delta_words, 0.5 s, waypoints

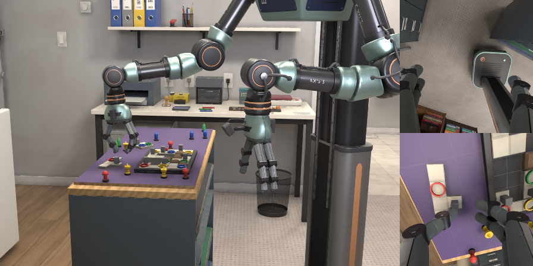R -251 391 1567, 10 100 -3, 97 -10 -24, 26, tips 0 -22 146, 12 21 147, -12 21 147. L 130 336 1087, 0 100 0, -30 0 96, 126, tips 0 75 145, 12 -74 147, -12 -74 147. Base. Camera 464, 0 21 98, 100 -1 0

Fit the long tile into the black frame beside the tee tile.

R left 21 down 6 away 4 tipaway 1 cw 2 tipleft 1 open 1t500500500i500500500m500501500 L right 1 tipaway 0 B500500500
